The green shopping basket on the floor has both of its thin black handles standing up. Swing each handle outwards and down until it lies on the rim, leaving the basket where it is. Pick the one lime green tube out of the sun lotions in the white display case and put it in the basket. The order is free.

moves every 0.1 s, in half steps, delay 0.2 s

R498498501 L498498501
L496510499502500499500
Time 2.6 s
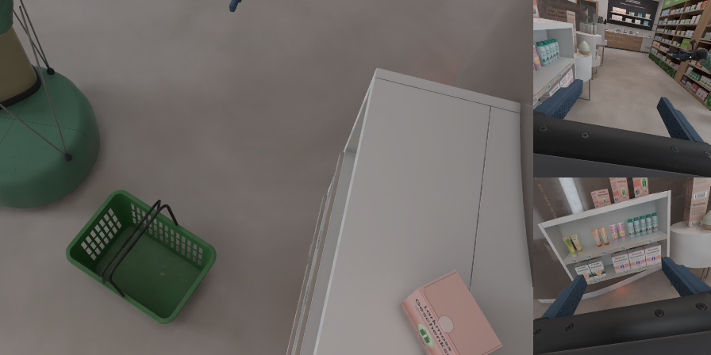C565 R350775353593511464464498407110e179808376 L483768475466507406407507535110e455865585

L492530495504500499493
L488556490506502498500
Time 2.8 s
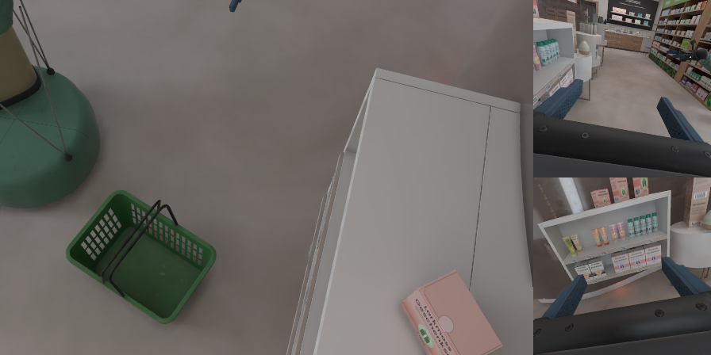C565 R350775353593511464464498407110e180808376 L483769475466508406407507535110e454865585

L484580485508504497493
L481598482509504497500
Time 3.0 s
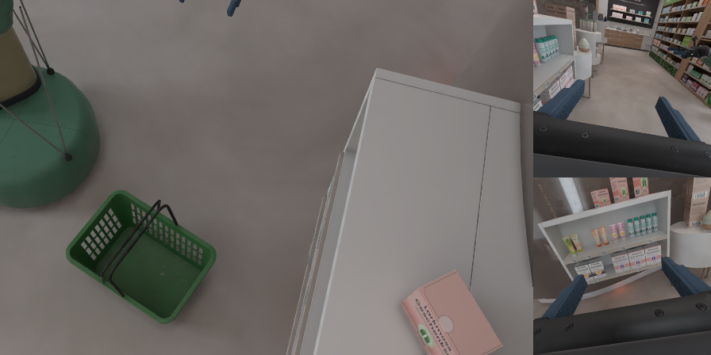C565 R350775353593511464464498407110e180808376 L482775474465510407407507535103e452868586

L478606480509502497495
L478606480509502497500
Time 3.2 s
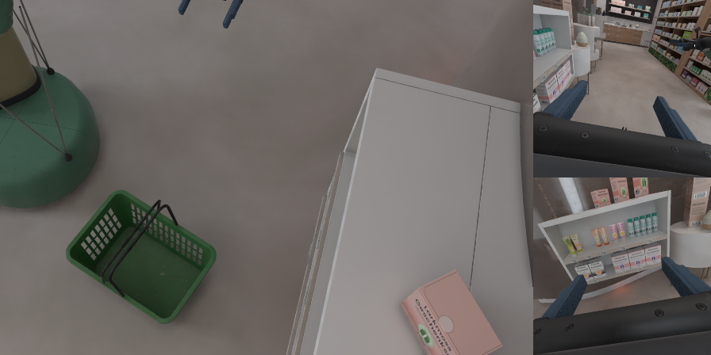C565 R350775353593511464464498407110e180808376 L480786471464513408407507537098e446872587

L481604482511502494495
L480606480511504494500
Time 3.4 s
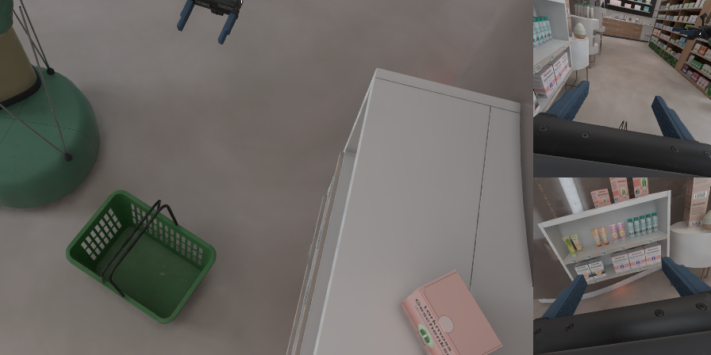C565 R350775353593511464464498407110e180808376 L477800468463517409408507538088e440876589

L481606482511504496495
L481606482511502496500
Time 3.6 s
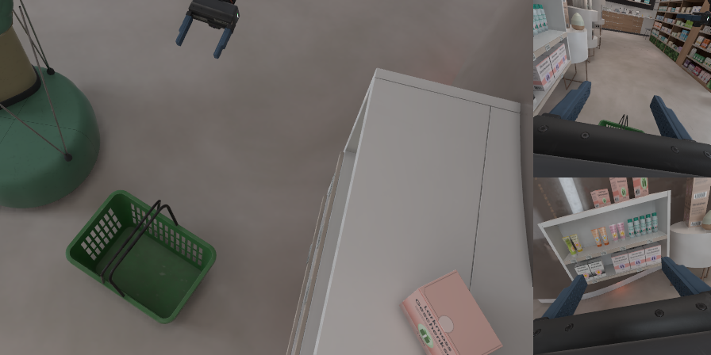C565 R350775353593511464464498407110e180808376 L476809467463520409408507539088e435878590

L481604482511502496495
L480606480511504496500
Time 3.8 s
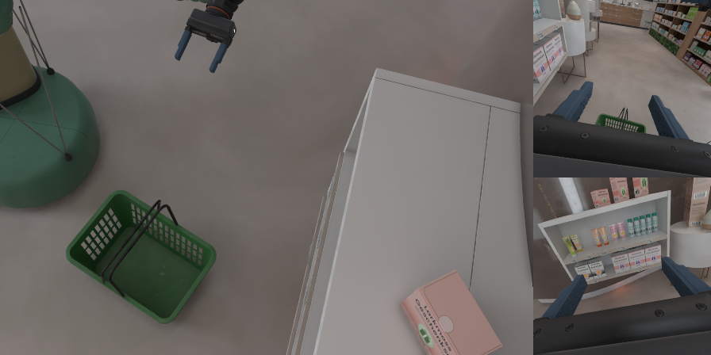C565 R350775353593511464464498407110e180808376 L474820465462525411409507540083e430881592

L481604482511504496495e467516503
L481608482511502496500
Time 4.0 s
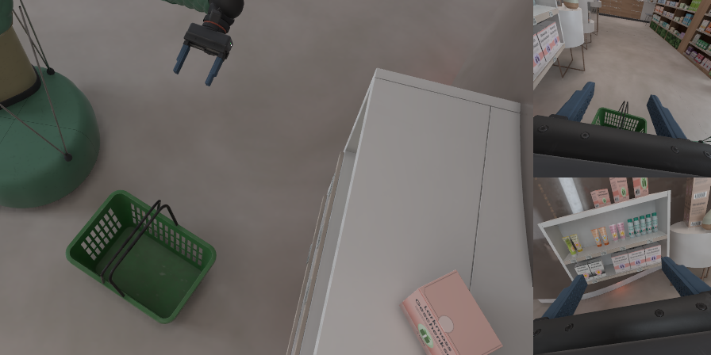C565 R350775353593511464464498407110e180808376 L472832462461528412409506542078e426882594

L481606482511502496495
L482604481511502496500
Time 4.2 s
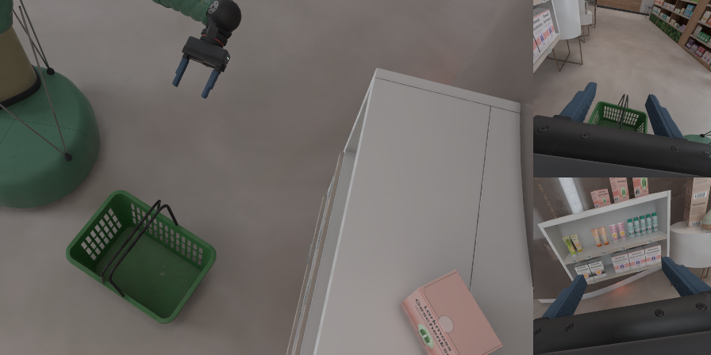C565 R350775353593511464464498407110e180808376 L470844460461533414410506543073e422884594

L481604482509502497495
L481606482509504497500e477514496
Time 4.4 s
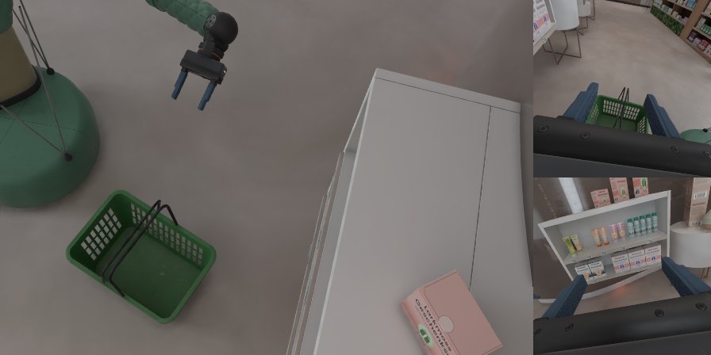C565 R350775353593511464464498407110e180808376 L467858457460537416411505544063e419885595

L482604481511504496495e480514492
L482606481511502496500e484512491
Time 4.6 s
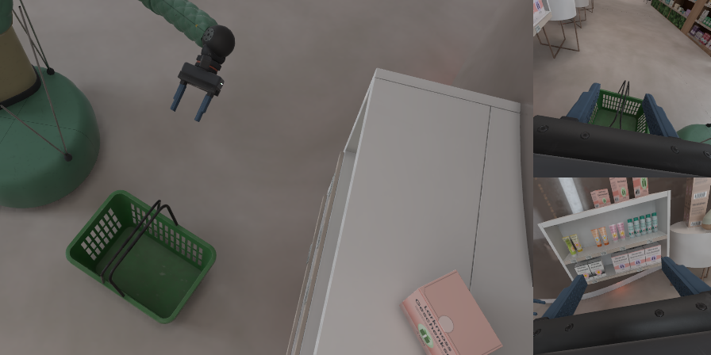C565 R350775353593511464464498407110e180808376 L466867456460539417411505546063e416887595

L481606483511502494495e485510493
L481606483511502494500e486510490
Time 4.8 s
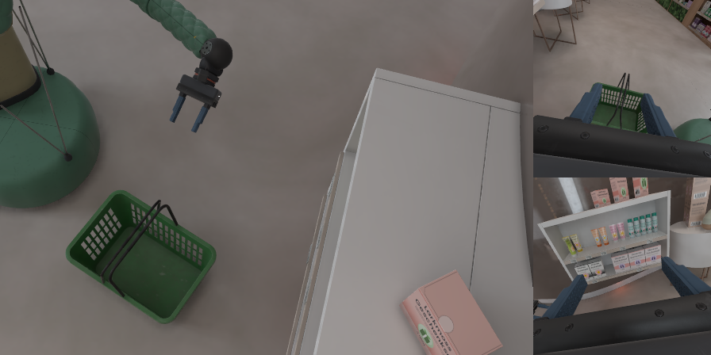C565 R350775353593511464464498407110e180808376 L464882453459544420412504547053e414888595

L481606482511502496495e488510485
L482606481511502496500e489512481
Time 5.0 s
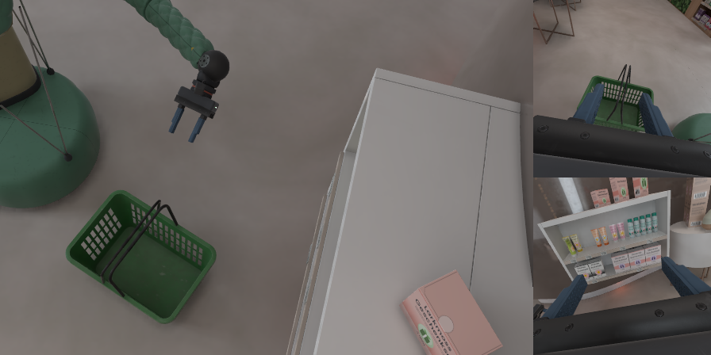C565 R350775353593511464464498407110e180808376 L462890451460547422412504548053e412889594

L483604483511504496495e492514477
L483604483511504496500e492514477
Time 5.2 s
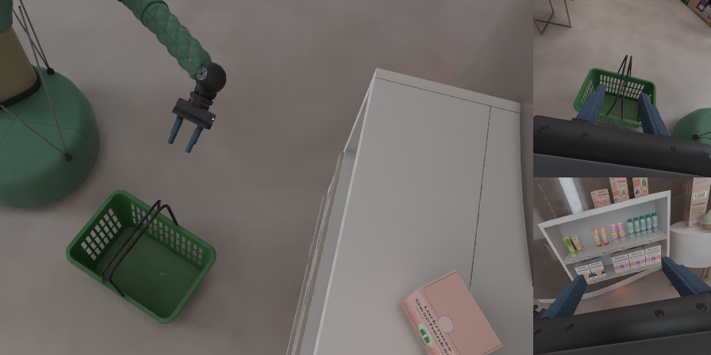C565 R350775353593511464464498407110e180808376 L460905448459552425413503549043e410890592

L482604481509502497495e493514475
L482604481509502497500e492514473
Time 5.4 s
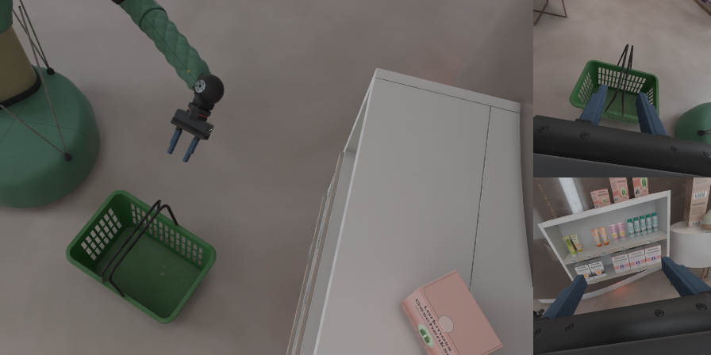C565 R350775353593511464464498407110e180808376 L458914447459554427414502550043e409892590

L481606483511502496496e491514469
L483600483511502494500e493514469
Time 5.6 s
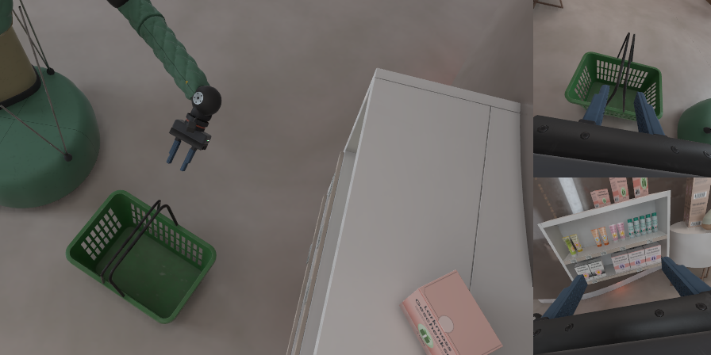C565 R350775353593511464464498407110e180808376 L456925444459557429414501551038e408893587

L483596483509502495500e494514466
L486576486508502497500e497512469
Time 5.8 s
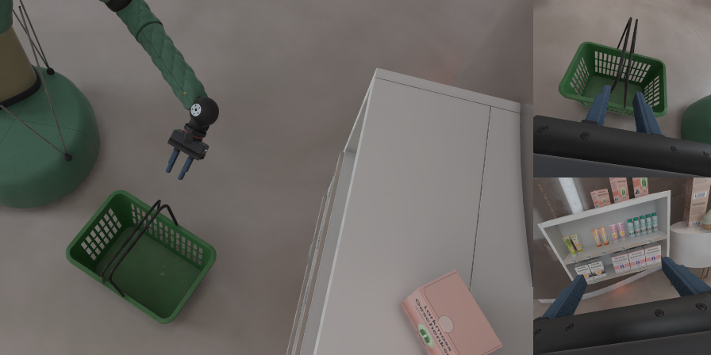C565 R350775353593511464464498407110e180808376 L454937442459561432415501552034e407895584

L490556491506502498500e497508475
L496528495
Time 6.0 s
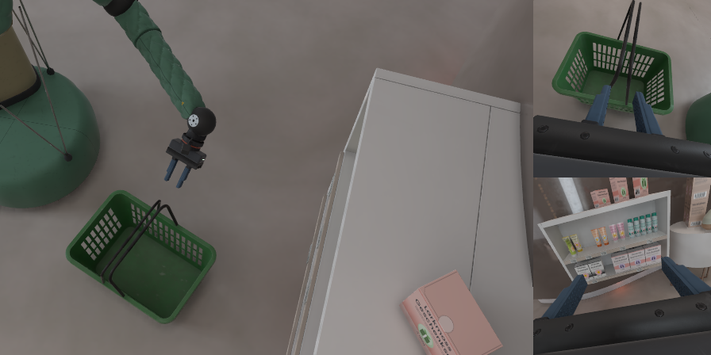C565 R350775352593511464464499407110e180808376 L453946441459563434415500553034e406896581

L500510500502500499497
L501500502502500499497
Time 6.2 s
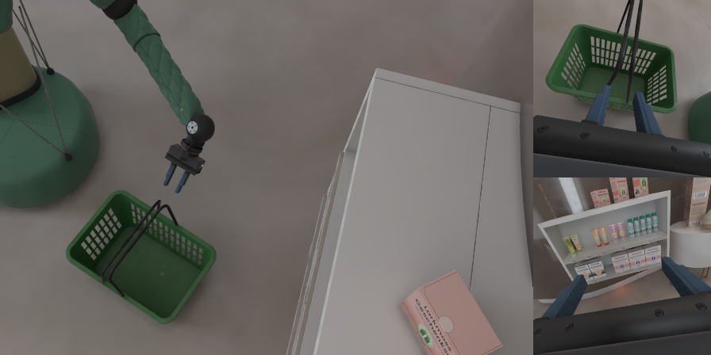C565 R350775352593511464464499407110e180808376 L452949440459564435415500553034e406897580

hold
L498498501500500500497
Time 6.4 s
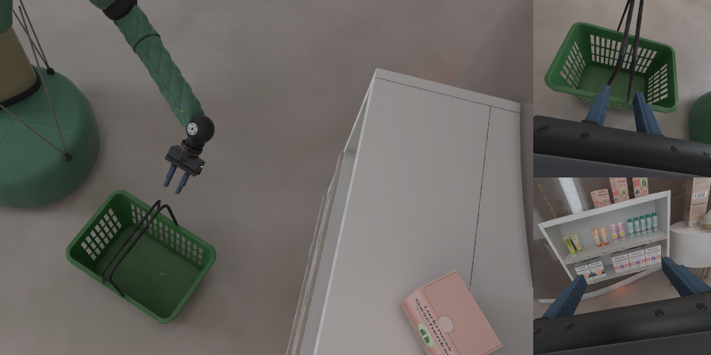C565 R350775353593511464464498407110e179808376 L452950440459564435415500553034e406896580

hold
hold
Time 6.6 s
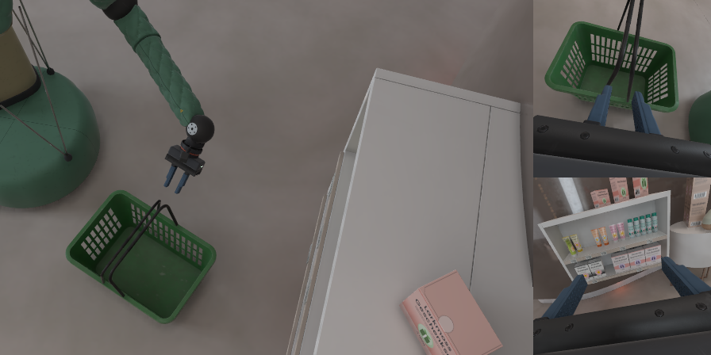C565 R350775352593511464464498407110e179808376 L452950440459564435415500553031e406896580

L501496502
hold
hold
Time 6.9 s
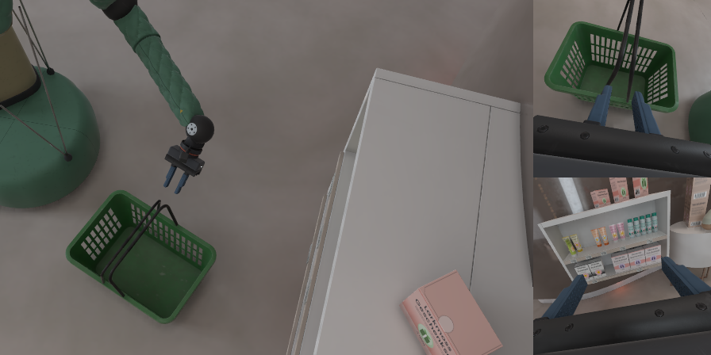C565 R350775352593511464464499407110e179808376 L452950440459564435415500553031e406896580

L501496502
hold
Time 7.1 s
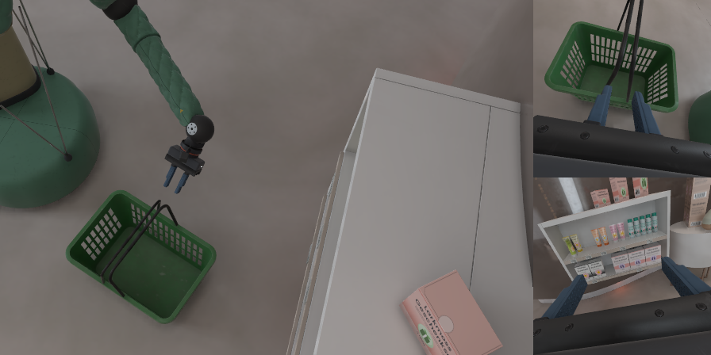C565 R350775352593511464464498407110e180808376 L452949440459564435415500553031e406896580

L501496502
hold
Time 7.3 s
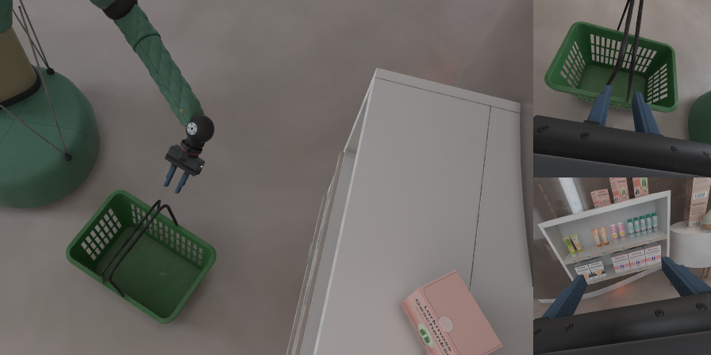C565 R350775352593511464464498407110e180808376 L452949440459564435415500553031e406896580

hold
L498510490
L496524476
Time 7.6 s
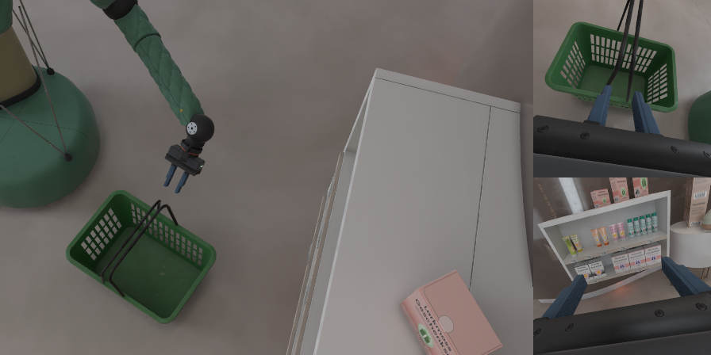C565 R350775353593511464464498407110e180808376 L452949440459564435415500553031e406896580

L494534466
L495538462
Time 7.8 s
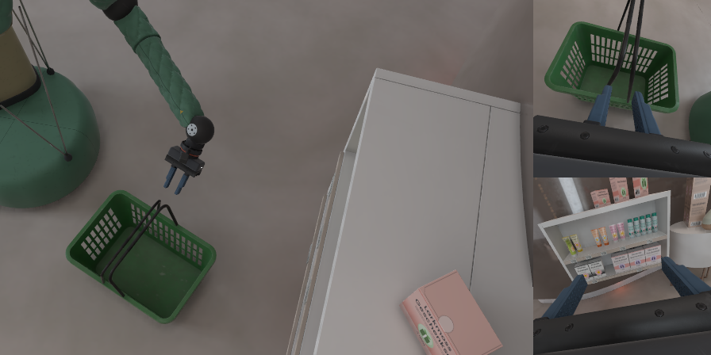C565 R350775353593511464464498407110e179808376 L452952438459564435415500553031e407897577

L493538458e492516450
R499496504 L491532457
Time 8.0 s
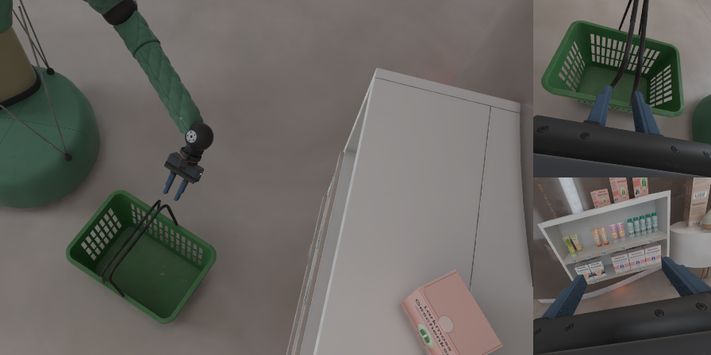C565 R350775352593511464464499407110e180808376 L451956433459564435415500553031e407898573

L489514451
L487494447
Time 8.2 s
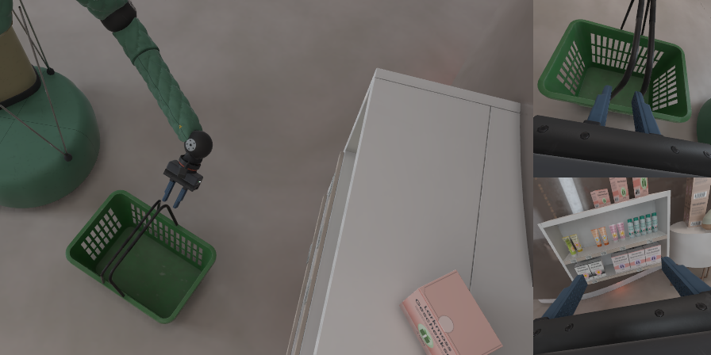C565 R350775353593511464464499407110e180808376 L450960429459564435415500553031e406900568

L485478448
L483464449e498506460
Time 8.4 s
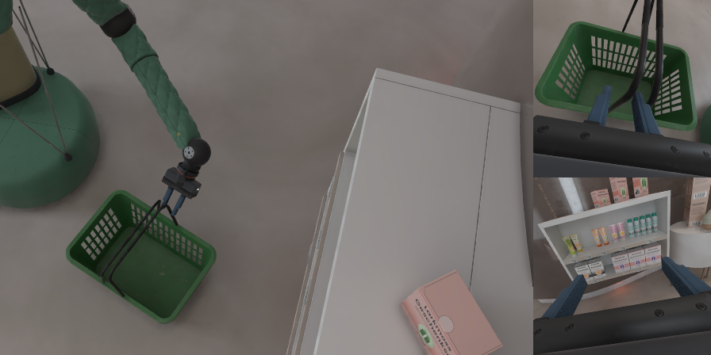C565 R350775353593511464464499407110e179808376 L448959421459564435415500553031e406901563

L482458451
L482460451
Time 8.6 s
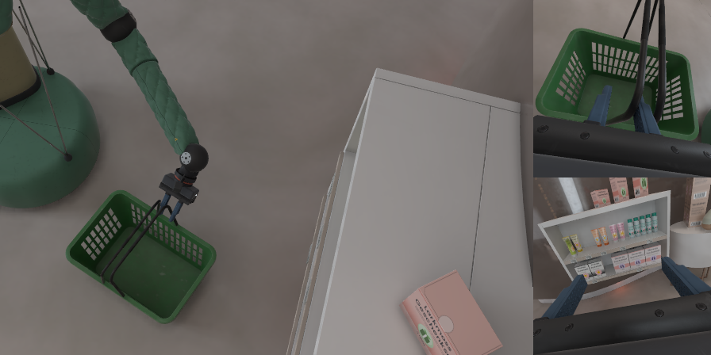C565 R350775353593511464464499407110e179808376 L447957417459564435415500553031e406901560

L488466462
L492474473
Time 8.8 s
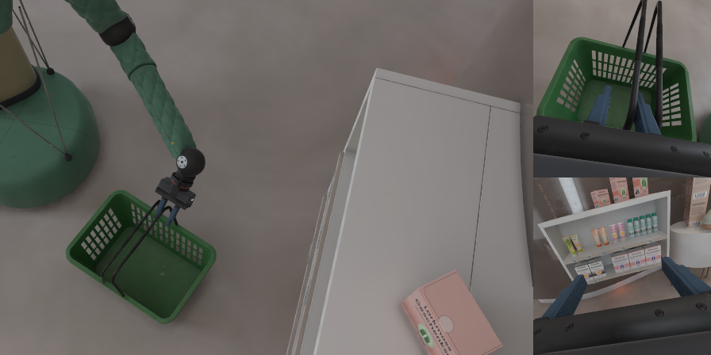C565 R349775353593511464464499407110e179808376 L445952412459564435415500553031e407902556

L497486486
hold
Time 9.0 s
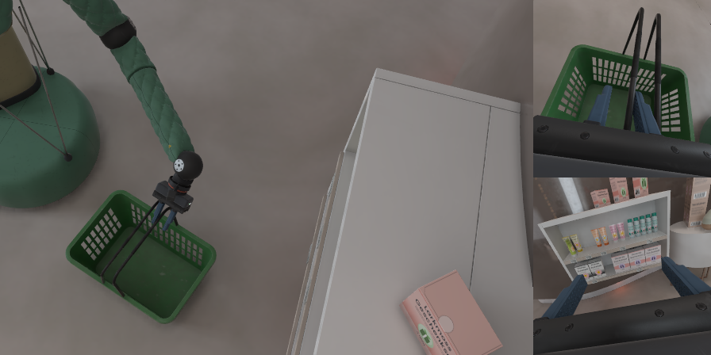C565 R350775353593511464464499407110e179808376 L444950408459565435415500553031e407902554

L498498501
L499498503498500501476
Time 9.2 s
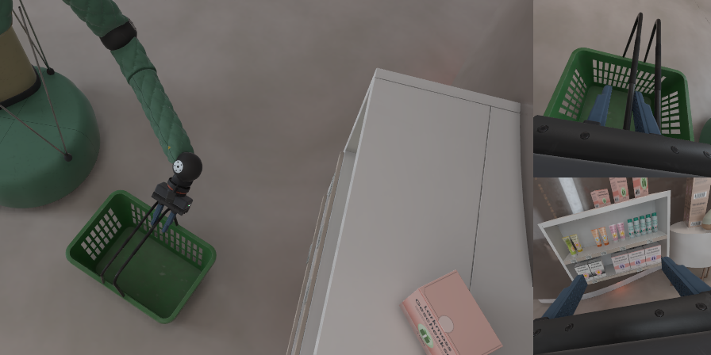C565 R350775353593511464464499407110e179808376 L444949408459565435415500553031e407902554

hold
hold
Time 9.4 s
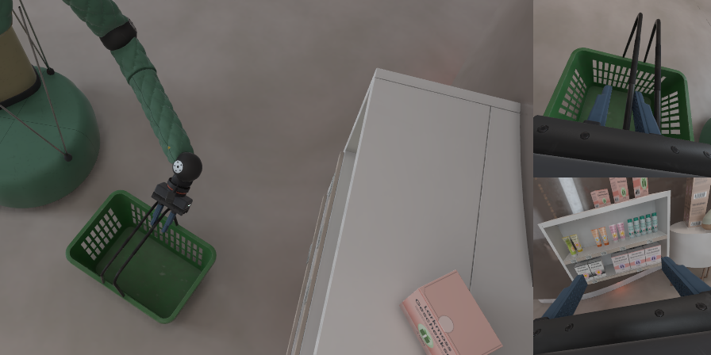C565 R350775353593511464464499407110e179808376 L444949408459564435415500553031e407902554

hold
L504498499
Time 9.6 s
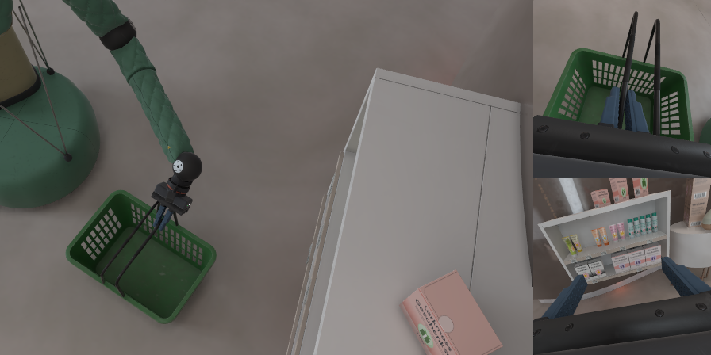C565 R349775353593511464464499407110e179808376 L444949408459564435416500554008e407902554

L519498489500498500500
L536502476
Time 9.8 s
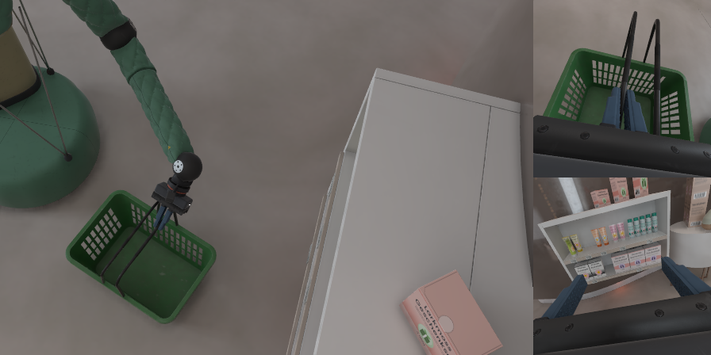C565 R350775353593511464464499407110e179808376 L445949407459564435416500554008e407902554

L557510464e529494440
L571520455e535492426
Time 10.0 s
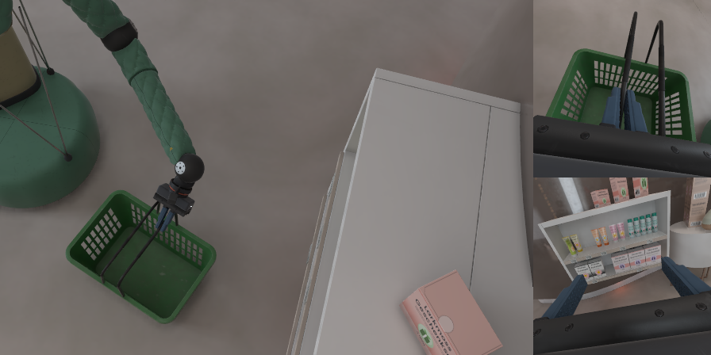C565 R350775353593511464464498407110e179808376 L450950404459564435415500553009e410901550

L575532454e536488419
L571540455e536484419
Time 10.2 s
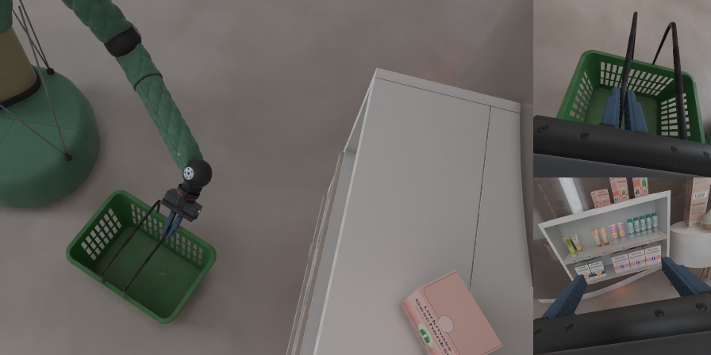C565 R350775353593511464464499407110e180808376 L458953399458564435416500554009e414900543

L566550459e534480417
L561558463e531478414
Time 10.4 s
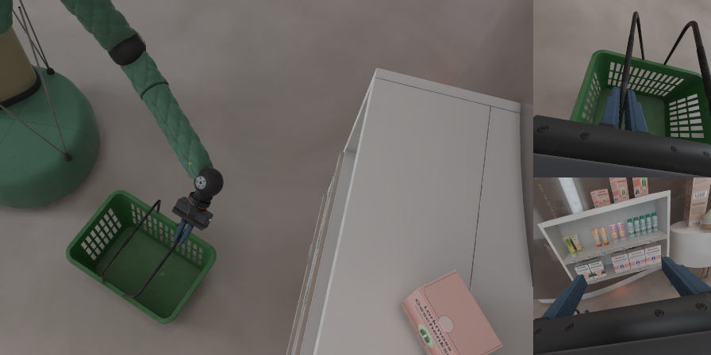C565 R350775352593511464464499407110e180808376 L463956396458564435416499554009e418899535

L554566468e526476414
L549572471e525474410
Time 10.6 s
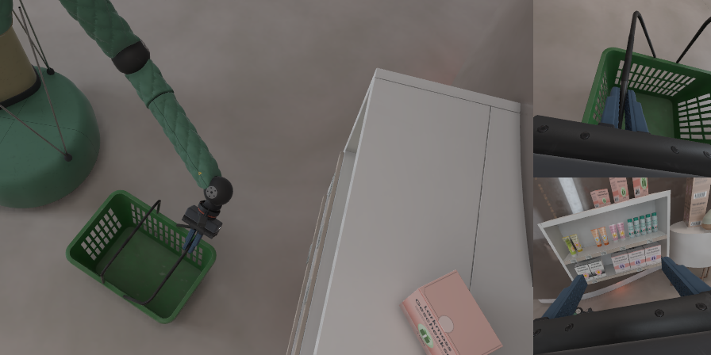C565 R350775353593511464464499407110e179808376 L470963391458563435416499554010e421896526

L536566481e520476420
L525560487
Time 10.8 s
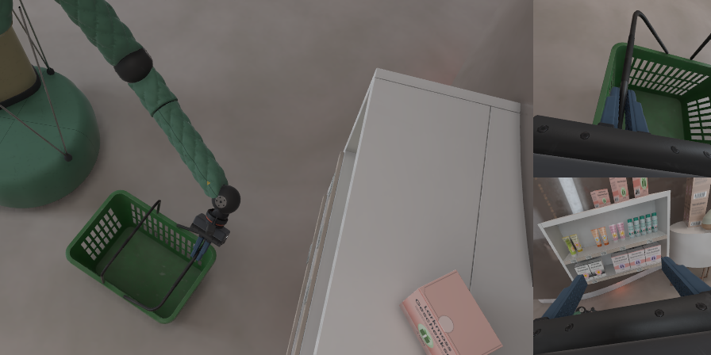C565 R350775353593511464464499407110e179808376 L476973388458563435416499554010e424894517

L516552492
L512546493
